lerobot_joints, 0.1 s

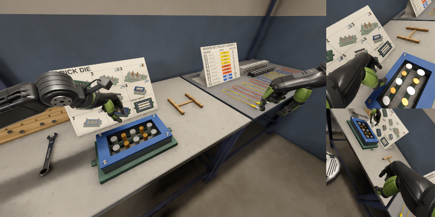R joints 100 77 -67 96 119 -92 -32, 401 -356 201, 0 0 -100, 50 87 0, 19, tips 15 23 124, 15 71 126, 7 43 74, -10 40 66, -21 40 60. L joints 99 63 -81 125 75 -70 72, 455 171 127, 2 -32 -95, -100 -1 -2, 18, tips 15 -24 124, 15 -70 125, 6 -43 74, -10 -40 66, -21 -39 60. Torso joints 308. Base. Camera 107 0 439, 78 0 -62, 0 -100 0
{"right_j1.pos": 100.1, "right_j2.pos": 77.5, "right_j3.pos": -67.1, "right_j4.pos": 96.3, "right_j5.pos": 118.8, "right_j6.pos": -91.9, "right_j7.pos": -32.2, "right_grip.pos": 20, "right_thumb_x.pos": 15.4, "right_thumb_y.pos": 23.1, "right_thumb_z.pos": 124.2, "right_index_x.pos": 15.3, "right_index_y.pos": 70.6, "right_index_z.pos": 125.7, "right_middle_x.pos": 6.7, "right_middle_y.pos": 43.2, "right_middle_z.pos": 73.9, "right_ring_x.pos": -10.2, "right_ring_y.pos": 40.4, "right_ring_z.pos": 65.8, "right_little_x.pos": -21.3, "right_little_y.pos": 39.5, "right_little_z.pos": 59.6, "left_j1.pos": 98.5, "left_j2.pos": 62.8, "left_j3.pos": -80.6, "left_j4.pos": 124.6, "left_j5.pos": 75.0, "left_j6.pos": -70.4, "left_j7.pos": 72.2, "left_grip.pos": 19, "left_thumb_x.pos": 15.1, "left_thumb_y.pos": -23.7, "left_thumb_z.pos": 124.1, "left_index_x.pos": 15.1, "left_index_y.pos": -69.8, "left_index_z.pos": 125.0, "left_middle_x.pos": 5.9, "left_middle_y.pos": -43.4, "left_middle_z.pos": 74.0, "left_ring_x.pos": -10.1, "left_ring_y.pos": -40.2, "left_ring_z.pos": 65.7, "left_little_x.pos": -21.2, "left_little_y.pos": -39.1, "left_little_z.pos": 59.5, "t1.pos": 308.0, "forward.pos": 0.0, "left.pos": 0.0, "turn_left.pos": 0.0}

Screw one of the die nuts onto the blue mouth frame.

{"right_j1.pos": 100.1, "right_j2.pos": 77.5, "right_j3.pos": -67.1, "right_j4.pos": 96.3, "right_j5.pos": 118.8, "right_j6.pos": -91.9, "right_j7.pos": -32.2, "right_grip.pos": 20, "right_thumb_x.pos": 15.2, "right_thumb_y.pos": 22.6, "right_thumb_z.pos": 124.2, "right_index_x.pos": 15.5, "right_index_y.pos": 70.5, "right_index_z.pos": 124.9, "right_middle_x.pos": 6.7, "right_middle_y.pos": 43.2, "right_middle_z.pos": 74.1, "right_ring_x.pos": -10.4, "right_ring_y.pos": 40.4, "right_ring_z.pos": 65.3, "right_little_x.pos": -21.0, "right_little_y.pos": 39.6, "right_little_z.pos": 59.7, "left_j1.pos": 98.5, "left_j2.pos": 62.8, "left_j3.pos": -80.6, "left_j4.pos": 124.6, "left_j5.pos": 75.0, "left_j6.pos": -70.4, "left_j7.pos": 72.2, "left_grip.pos": 18, "left_thumb_x.pos": 15.0, "left_thumb_y.pos": -23.8, "left_thumb_z.pos": 124.1, "left_index_x.pos": 15.1, "left_index_y.pos": -70.8, "left_index_z.pos": 125.0, "left_middle_x.pos": 5.7, "left_middle_y.pos": -43.7, "left_middle_z.pos": 74.3, "left_ring_x.pos": -10.1, "left_ring_y.pos": -40.1, "left_ring_z.pos": 65.1, "left_little_x.pos": -20.8, "left_little_y.pos": -39.0, "left_little_z.pos": 59.5, "t1.pos": 308.0, "forward.pos": 0.1, "left.pos": 0.1, "turn_left.pos": 0.0}
